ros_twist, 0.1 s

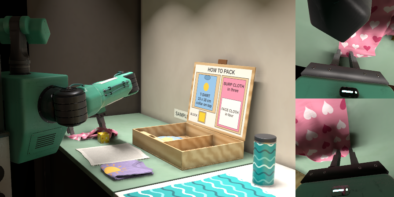R 649 146 29, 24 -12 -96, 41 91 -1, 28. L 482 214 27, 24 -8 -97, -33 -94 0, 28. Base. Camera -791 -1212 493, 80 59 -15, 59 -81 0

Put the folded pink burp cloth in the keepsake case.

right_twist: {linear: {x: -0.001, y: -0.001, z: -0.035}, angular: {x: 0.00, y: 0.00, z: 0.00}}
right_gripper: {position: 0.028}
left_twist: {linear: {x: -0.001, y: -0.001, z: -0.031}, angular: {x: 0.00, y: 0.00, z: 0.00}}
left_gripper: {position: 0.028}
cmd_vel: {linear: {x: 0.000, y: 0.000}, angular: {z: 0.00}}
